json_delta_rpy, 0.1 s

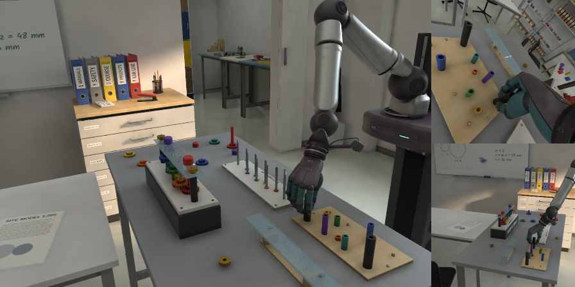R 546 118 47, 0 0 -100, 88 48 0, 12, tips 15 33 124, 21 59 125, 4 61 125, -12 55 122, -28 58 109. Base. Camera 1103 753 532, -39 -86 -34, -91 42 -4

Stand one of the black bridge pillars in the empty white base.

{"arm": {"position": {"x": 0.1, "y": 0.0, "z": 6.0}, "grip": 0.00}}
